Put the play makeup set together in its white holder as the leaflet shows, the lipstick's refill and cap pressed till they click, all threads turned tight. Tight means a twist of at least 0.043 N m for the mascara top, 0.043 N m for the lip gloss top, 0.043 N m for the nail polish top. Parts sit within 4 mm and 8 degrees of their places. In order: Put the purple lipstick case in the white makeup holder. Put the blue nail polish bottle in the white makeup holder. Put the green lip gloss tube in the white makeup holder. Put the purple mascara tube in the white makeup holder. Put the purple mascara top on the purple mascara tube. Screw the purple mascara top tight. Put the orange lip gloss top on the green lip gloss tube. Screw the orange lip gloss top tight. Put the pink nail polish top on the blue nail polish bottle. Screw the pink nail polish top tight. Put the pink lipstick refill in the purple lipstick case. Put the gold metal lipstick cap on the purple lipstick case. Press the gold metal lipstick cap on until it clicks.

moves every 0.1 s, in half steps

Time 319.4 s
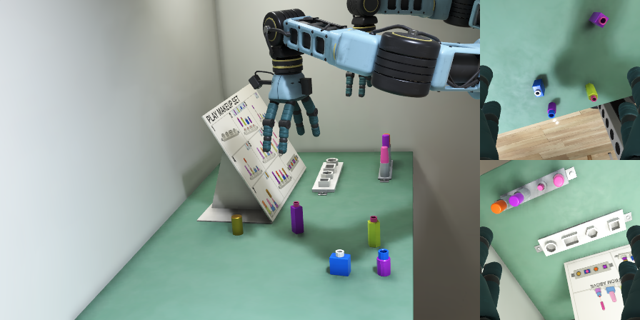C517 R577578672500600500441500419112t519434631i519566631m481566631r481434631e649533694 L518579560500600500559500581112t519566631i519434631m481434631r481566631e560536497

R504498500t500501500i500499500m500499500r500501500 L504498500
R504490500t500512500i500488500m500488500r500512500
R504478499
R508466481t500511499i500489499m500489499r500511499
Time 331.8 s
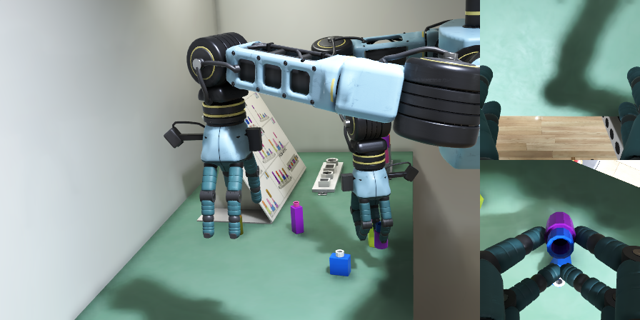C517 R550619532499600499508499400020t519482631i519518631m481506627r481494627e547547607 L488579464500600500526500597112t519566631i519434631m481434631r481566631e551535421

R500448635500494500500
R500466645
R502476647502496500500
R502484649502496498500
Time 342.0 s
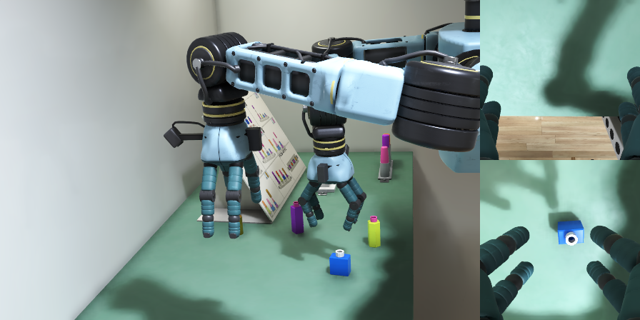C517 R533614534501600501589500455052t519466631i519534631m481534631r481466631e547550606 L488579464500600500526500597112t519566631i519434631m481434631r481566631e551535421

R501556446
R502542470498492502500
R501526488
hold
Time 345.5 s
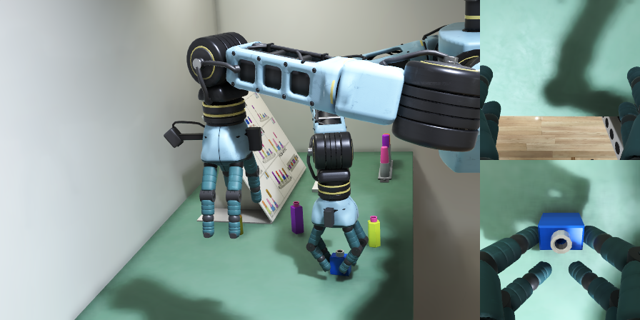C517 R533632525500600500592500462031t519478632i519525632m481515630r481485630e547559598 L488579464500600500526500597112t519566631i519434631m481434631r481566631e551535421

Rt500515494i500477491m500486493r500514493
R502498500t500514495i500477492m500490495r500510495
R502488500m500496498r500504498
R501474504
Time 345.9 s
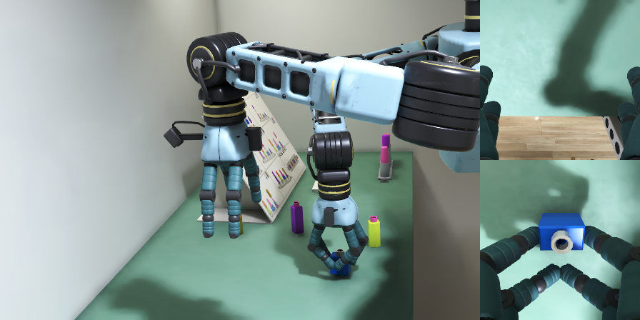C517 R533631525500600500592500462030t519478631i519525632m481506626r481494626e547559598 L488579464500600500526500597112t519566631i519434631m481434631r481566631e551535421

R502452520500508500500
R503436543500518500500e499462542
R506434579500526500500
R509440610500532500500
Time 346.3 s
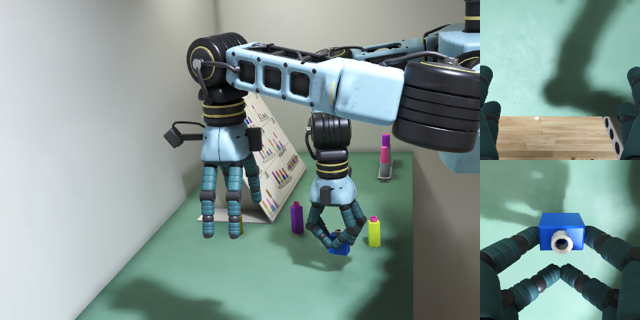C517 R533622532499600500588501453030t519478631i519525632m481506626r481494626e547554604 L488579464500600500526500597112t519566631i519434631m481434631r481566631e551536421

R510456634500536500500
R510468646500538500500
R512480651500538498500
R512486653502538498500e572484632
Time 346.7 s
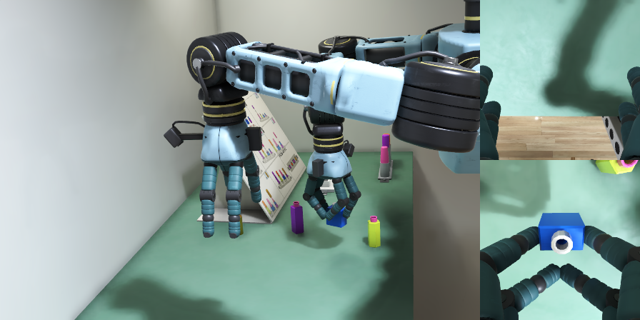C517 R535617554499600499577500437030t519478631i519525632m481506626r481494626e553550625 L488579464500600500526500597112t519566631i519434631m481434631r481566631e551536421

R513490655502538498500e584484623
R513492655502538498500e595486616
R515492655502538498500e608488608
R515492655502538498500e615490599
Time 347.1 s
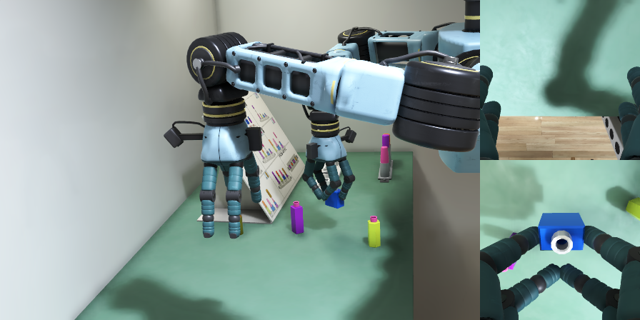C517 R536616579499600499563500422030t519478631i519524632m481506626r481494626e568548645 L488579464500600500526500597112t519566631i519434631m481434631r481566631e551536421

R515492657502538498500e621492585
R515494657500538500500e628498574
R515494657500538500500e628500560
R515494657502538500500e625500548
